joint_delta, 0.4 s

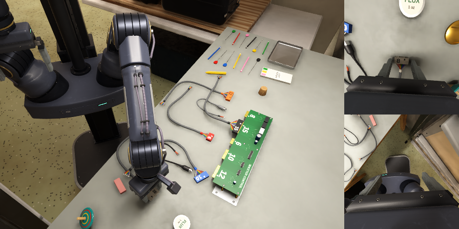R joints -56 3 -16 99 -14 91 41, 307 -95 334, 0 0 -100, 0 -100 0, 110. L joints -14 59 -16 65 -8 58 39, 606 152 26, 0 0 -100, 49 -87 0, 50. Torso joints 528. Camera 911 113 739, -62 21 -76, 32 95 0

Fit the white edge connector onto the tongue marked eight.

L505511501502501487499460
